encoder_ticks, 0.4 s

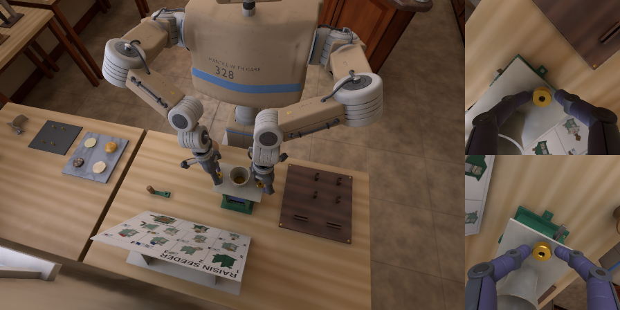R joints 111 1 -117 88 -50 21 -23, 397 -20 140, 0 21 -98, -90 -42 -9, 31, tips 0 -24 146, 0 24 147. L joints 111 10 -115 94 -68 19 40, 398 130 140, -1 0 -100, 68 73 0, 31, tips 0 24 146, 0 -23 146. Torso joints 575. Base. Camera 706 143 913, -45 -15 -88, -25 97 -4
3311,2058,712,3055,1475,2285,1781,31,0,-24,146,0,24,147,3306,2157,742,3112,1279,2259,2509,31,0,24,146,0,-23,146,575,0,0,2048

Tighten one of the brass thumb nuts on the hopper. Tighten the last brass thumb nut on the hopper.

3350,1941,656,2965,1445,2376,1631,31,0,-24,146,0,24,147,3306,2157,742,3113,1279,2259,2509,31,0,24,146,0,-24,147,575,0,0,2048
